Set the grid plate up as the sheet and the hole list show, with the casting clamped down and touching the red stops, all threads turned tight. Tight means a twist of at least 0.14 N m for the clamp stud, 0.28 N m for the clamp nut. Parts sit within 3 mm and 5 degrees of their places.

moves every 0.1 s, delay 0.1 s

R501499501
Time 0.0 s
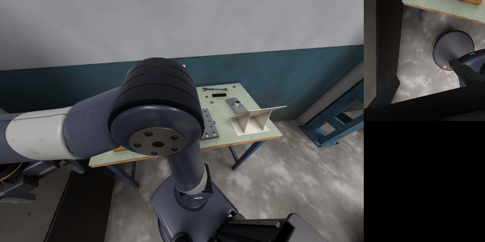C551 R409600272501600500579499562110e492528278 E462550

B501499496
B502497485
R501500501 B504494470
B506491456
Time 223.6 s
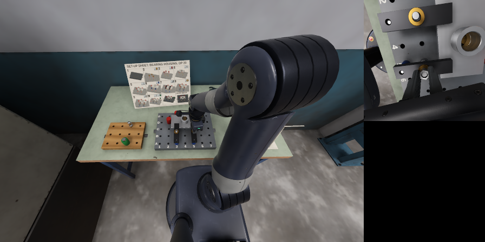C556 R516653338500600499492501600018e530528287 E499555

R500499500500559500500
R500499500501558500500
R500499500501558500500
R500499500500557501500
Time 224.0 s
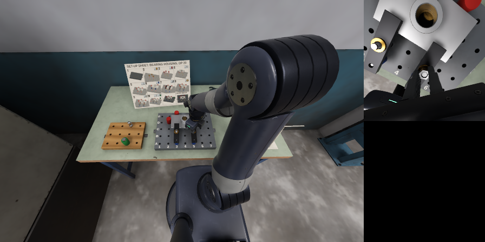C556 R516653338500600500572500570018e530528287 E499555

R500499499500557500500
R500499499500557500500
R500499499501558500500
R500499499501558500500
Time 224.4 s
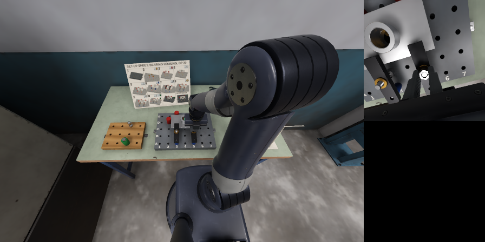C556 R516653338500600500599500490018e530528287 E499555

R500499499500557500500
R500499499500558500500
R500499499500557500500
R500499500500557500500
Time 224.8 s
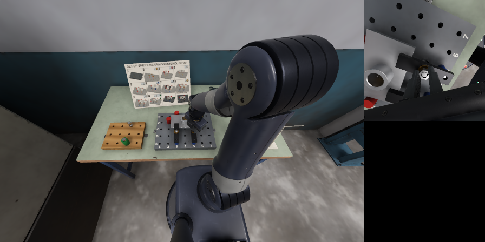C556 R516653338501600500556499417018e530528287 E499555

R500499500501557500500
R500499500501557500500
R500499500500558500500
R500499500500558500500
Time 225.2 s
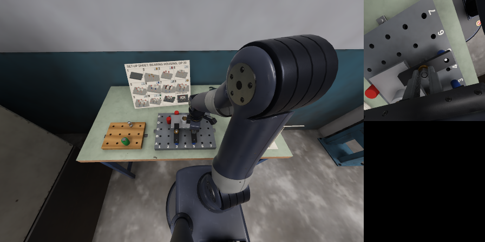C556 R516653338501600499473499404018e530528287 E499555

R500499500501558500500
R500499500501544500500
R500499500500521500500
hold
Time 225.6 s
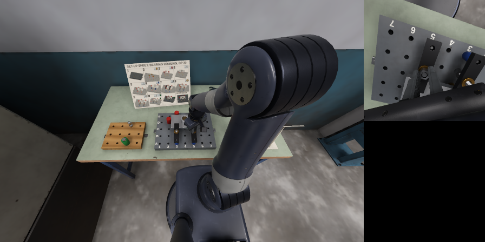C556 R516653338500600499416500445018e530528287 E499555

hold
R500499500500500500511
hold
hold
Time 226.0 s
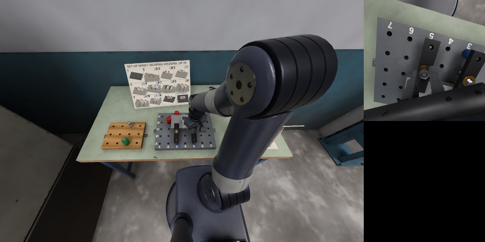C556 R516653338500600499415500447026e530528287 E499555

hold
R501500499500496500500
R501500499500476500500
R500500500500454500500
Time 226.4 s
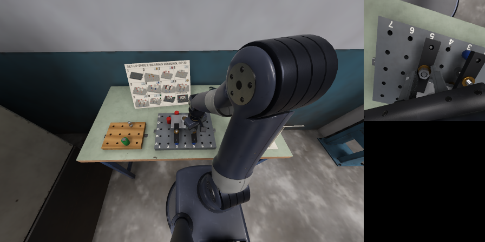C556 R516653338501600499420500440029e530528287 E499555

R500500500500445500500
R501500500500442500500
R501499499500443500500
R501499500500442500500
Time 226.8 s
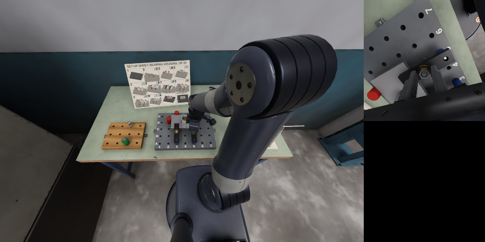C556 R516653338501600499490500401029e530528287 E499555

R500500500500443500500
R500500500500443500500
R501500499500442500500
R501499500500442500500
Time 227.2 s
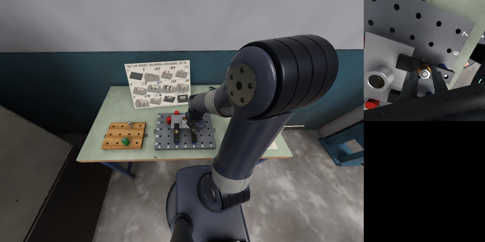C556 R516653338501600500569500428029e530528287 E499555

R501499500499443500500
R500500500499443500500
R500500500500441500500
R501499499500443500500
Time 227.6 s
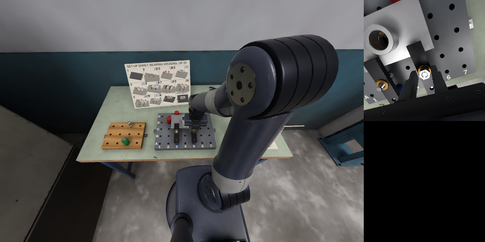C556 R516653338500600500600500506029e530528287 E499555

R501499499500442500500
R500500500500442500500
R500500500500443500500
R501500500500442500500
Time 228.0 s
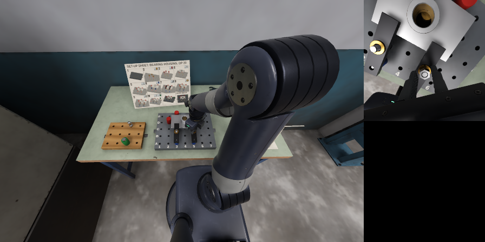C556 R516653338500600500560500580029e530528287 E499555

R501500499500441500500
R501500499500443500500
R500499500500443500500
R500499500500443500500
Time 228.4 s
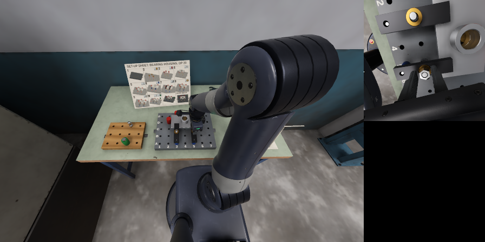C556 R516653338500600499476501597029e530528287 E499555

R501500500500443500500
R501500499500447500500
R501500500500466500500
R501499500500488500500
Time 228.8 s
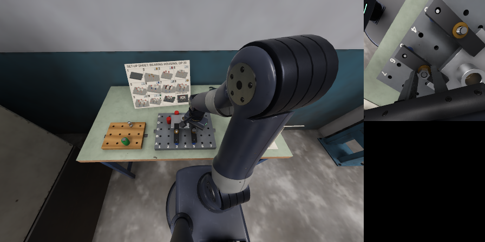C556 R516653338500600499413500550029e530528287 E499555

hold
R500500499
R500500499500501500471
hold
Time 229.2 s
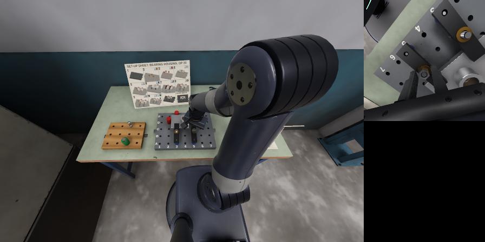C556 R516653338500600499411501546029e530528287 E499555

hold
hold
R500500500500503500500
R500500500500522500500
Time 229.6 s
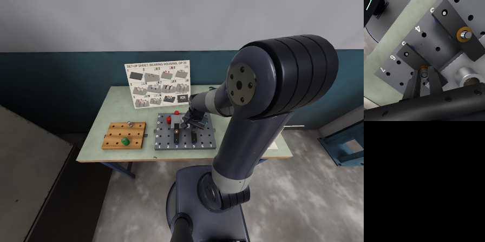C556 R516653338500600499412501547018e530528287 E499555

R500500500500543500500
R500500500500551500500
R501500500500552500500
R501500500500553500500
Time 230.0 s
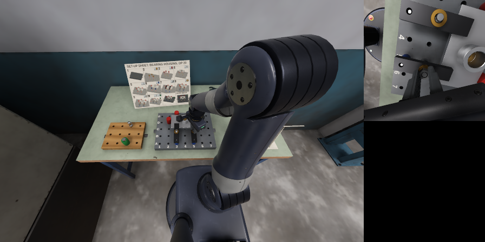C556 R516653338500600499455501590018e530528287 E499555

R501500500500554500500
R500500500500554500500
R500500500500554500500
R501500499500553500500
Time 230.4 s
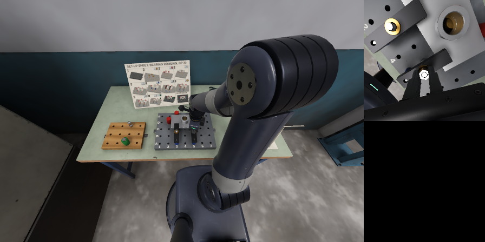C556 R516653338500600499534501594018e530528287 E499555

R501500499500554500500
R500500499499553500500
R500500499499554500500
R500500499500553500500
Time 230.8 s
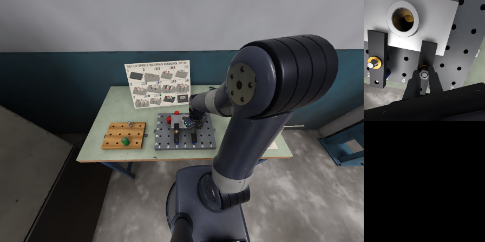C556 R516653338500600499592500540018e530528287 E499555

R500500499500553500500
R500500499499553500500
R500500499499554500500
R500500499500554500500
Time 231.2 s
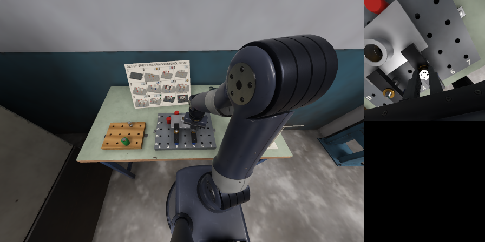C556 R516653338500600499592499461018e530528287 E499555

R500500499500553500500
R500500499500554501500
R500500499500553501500
R499500499500553500500
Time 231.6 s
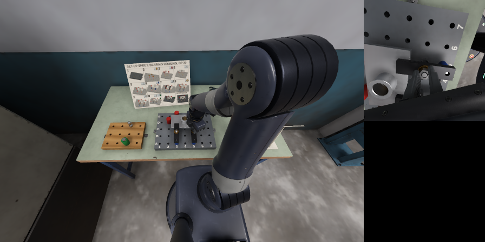C556 R516653338500600500536500407018e530528287 E499555

R499500500500553500500
R499500500500553501500
R499500500500553500500
R500500500500554500500
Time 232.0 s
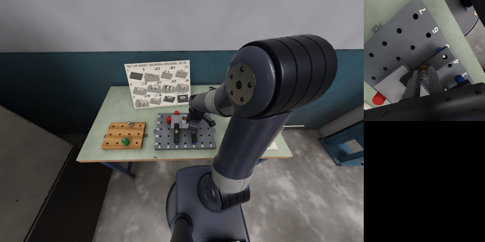C556 R516653338500600499458500409018e530528287 E499555

R500500500500550501500
R500500500500531500500
R500500500500511500500
hold
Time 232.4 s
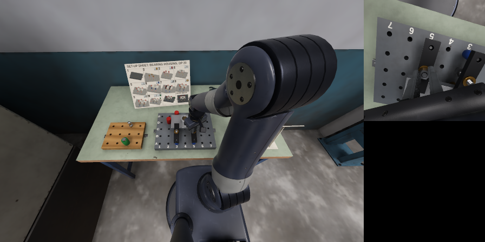C556 R516653338501600499415500447018e530528287 E499555

hold
R500500500500500500511
hold
hold
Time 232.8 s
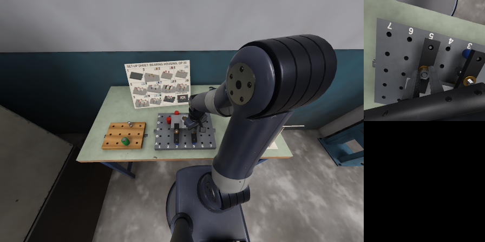C556 R516653338500600499415500448024e530528287 E499555

hold
R500499500500487500500
R500499500500464500500
R501500499500448501500
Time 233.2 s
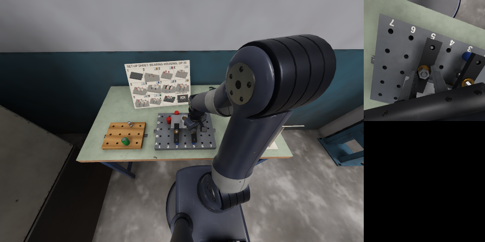C556 R516653338501600499424500435029e530528288 E499555

R501500499500444501500
R501499500500442500500
R500499500500442500500
R500500500500441500500
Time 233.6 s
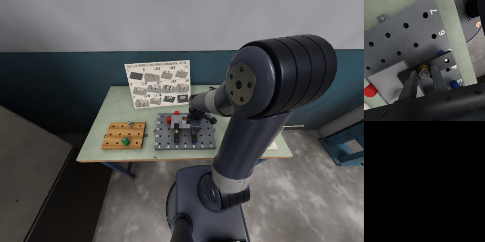C556 R516653338500600499499499400029e530528287 E499555

R501500499500442500500
R501500499500444501500
R501500500500443501500
R500500500500442500500
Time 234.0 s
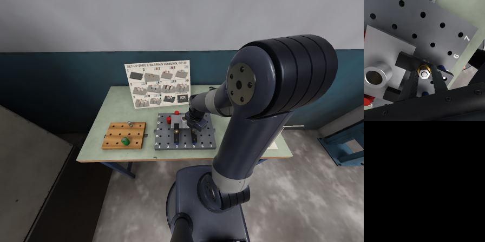C556 R516653338500600499576500435029e530528287 E499555

R500499500500443500500
R501499500500443500500
R501500500500443500500
R501500499500442500500
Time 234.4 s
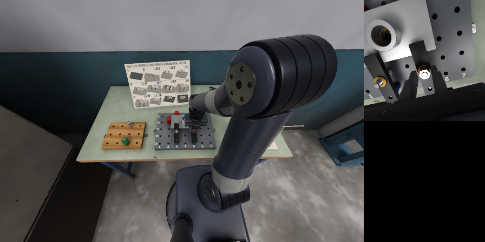C556 R516653338500600499599500516029e530528287 E499555

R500500499500442500500
R500500500500442500500
R501500500500442500500
R501499500500443500500
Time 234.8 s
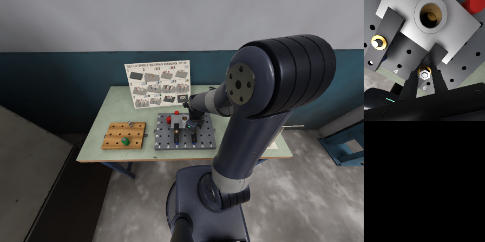C556 R516653338500600499551501586029e530528288 E499555

R501499499500442500500
R500500499500443500500
R500500500500442500500
R501500500500443500500
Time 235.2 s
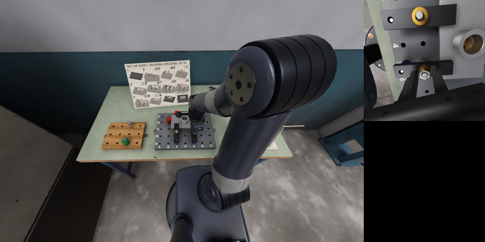C556 R516653338501600499466501594029e530528287 E499555

R501499500500443501500
R501499499500456501500
R500500500500478500500
R500500500
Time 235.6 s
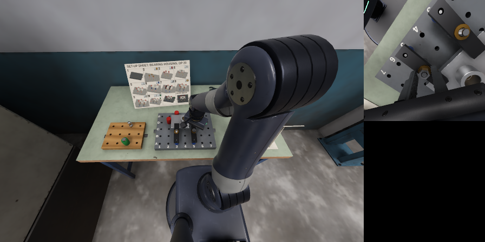C556 R516653338500600499413500549029e530528287 E499555

hold
hold
R501500499500501500471
hold
R501500500500500500500
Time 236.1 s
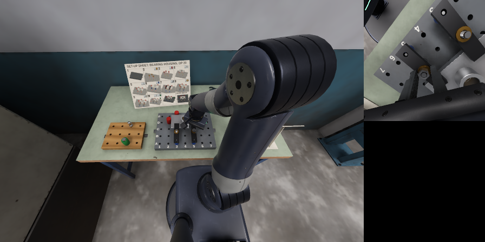C556 R516653338500600499412501548023e530528287 E499555

hold
R500499500500513500500
R500499500500536500500
R500500500501552500500
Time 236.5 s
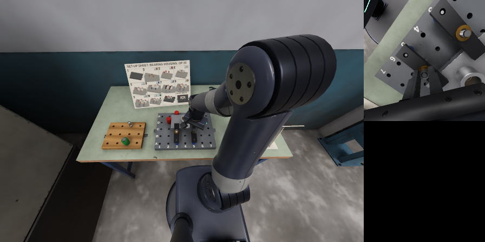C556 R516653338500600499416501554018e530528287 E499555

R501500500500557500500
R501500500500557500500
R501500500500557499500
R501499500500558499500
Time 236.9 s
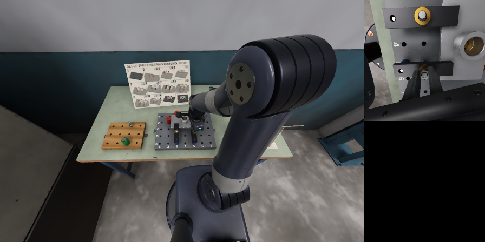C556 R516654338500600499483501598018e530528287 E499555

R501499500500558500500
R501499499500556500500
R501499499500557499500
R501499499500558499500
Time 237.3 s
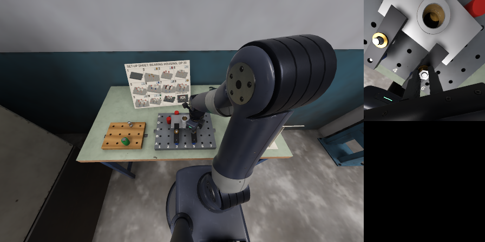C556 R516654338500600499564501577018e530528287 E499555

R500499499500557500500
R500499499500558500500
R500499499499558500500
R500499499499557500500
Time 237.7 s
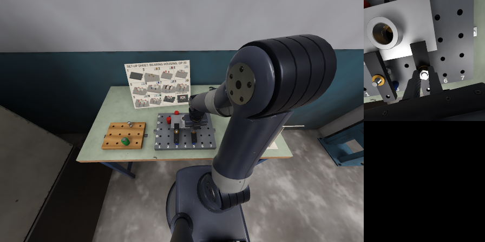C556 R516654338500600500600500500018e530528287 E499555

R500499499500558500500
R500499499500558500500
R500499499499557500500
R500499499500558500500
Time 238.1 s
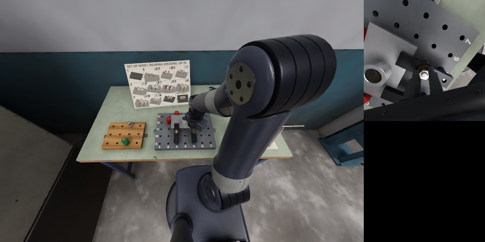C556 R516654338500600499565499424018e530528287 E499555

R500499499500557500500
R499499499499557500500
R499499500500557500500
R499499500500557500500
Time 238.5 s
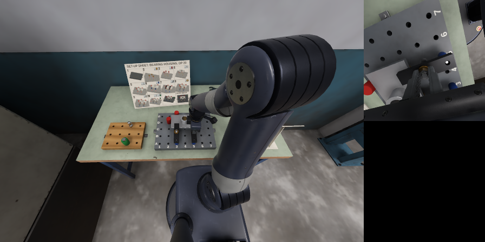C556 R516654338500600499483499401018e530528288 E499555

R499499500500558500500
R500499500500544500500
R500499500500521500500
hold
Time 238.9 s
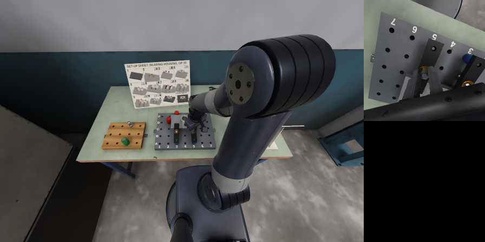C556 R516654338500600499418500443018e530528288 E499555

R500499500500501500500
hold
hold
R500499500500499500511
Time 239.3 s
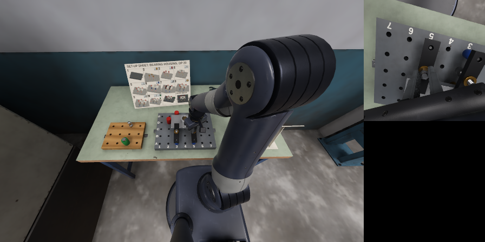C556 R516654338500600499415500447018e530528288 E499555

hold
hold
hold
R500500500500487500500
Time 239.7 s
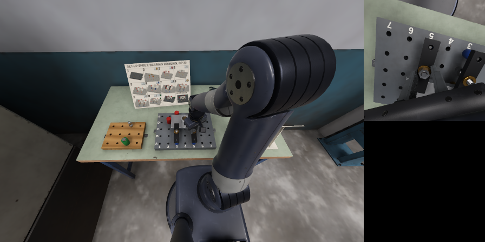C556 R516654338500600499415500447029e530528288 E499555

R500500500500464500500
R501500499500448500500
R501500499500443501500
R501499500499443501500
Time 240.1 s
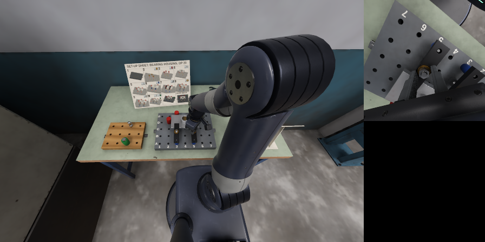C556 R516654338501600499449500414029e530528288 E499555

R501499500500443500500
R500500500500442500500
R500500499500443500500
R501500499500443500500
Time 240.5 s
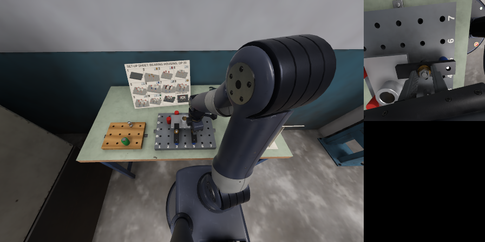C556 R516654338500600499532499405029e530528288 E499555

R501500499500443500500
R501499500500442500500
R500499500500443500500
R500500500500443500500
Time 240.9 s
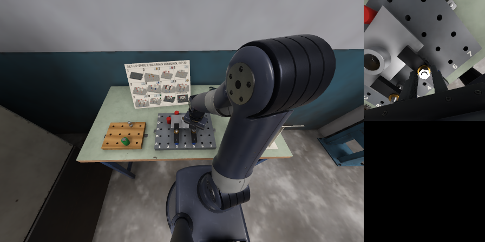C556 R516654338501600499593499464029e530528288 E499555

R501500500499442500500
R501500500499441500500
R500500500500443501500
R500500499500443501500
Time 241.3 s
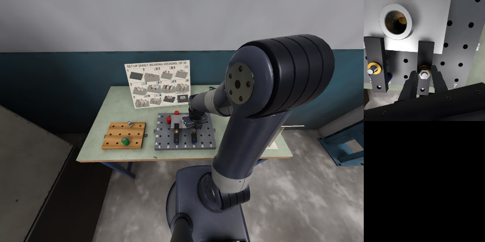C556 R516654338501600499588500548029e530528288 E499555

R501499499500443500500
R501499500500443500500
R501500500500443500500
R501500500500442500500
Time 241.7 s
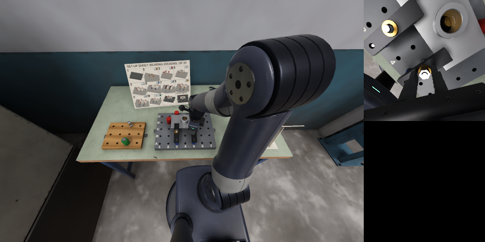C556 R516654338500600499520501598029e530528288 E499555

R500500499500442500500
R500499499500442500500
R501499500500443501500
R501500500500455501500
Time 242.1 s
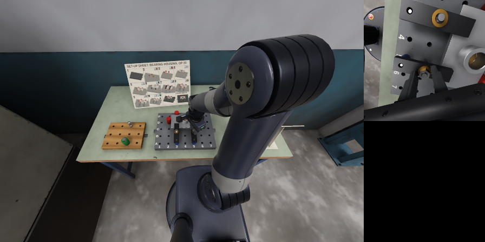C556 R516654338501600499438501578029e530528288 E499555

R501500500500478500500
hold
hold
R500500500500500500471
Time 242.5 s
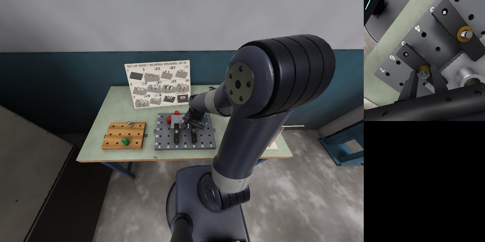C556 R516654338500600499412501547029e530528288 E499555

hold
hold
hold
R500499500500504500500
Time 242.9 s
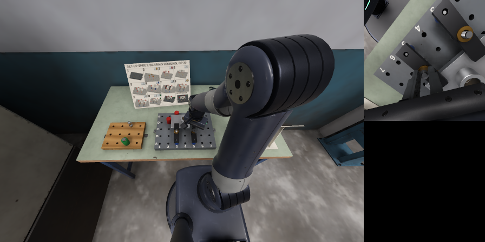C556 R516654338500600499412501547018e530528288 E499555

R500499500500523500500
R500499500501544500500
R500499500501553500500
R500499500500555500500
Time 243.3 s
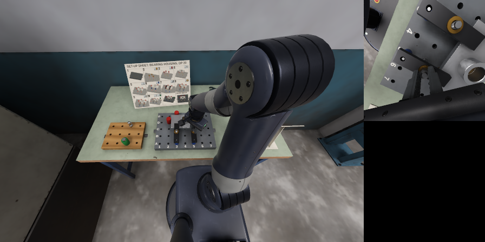C556 R516654338500600499432501574018e530528288 E499555

R500499500500554500500
R500499500500554500500
R500499500500553500500
R500499500500555500500
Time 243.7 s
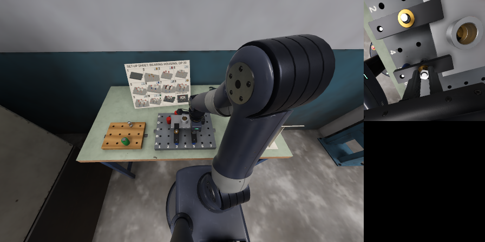C556 R516654338500600499508501600018e530528288 E499555

R500499500500554499500
R500499500500555499500
R500499500500554500500
R500499500500555500500
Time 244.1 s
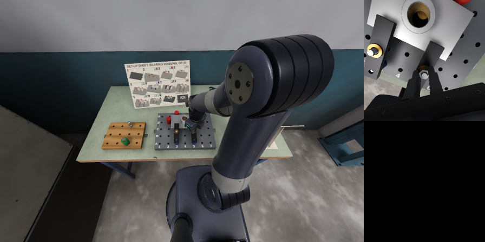C556 R516654338501600499579500561018e530528288 E499555

R500499500500554500500
R500499500500553500500
R500499500500555500500
R500499500500555500500
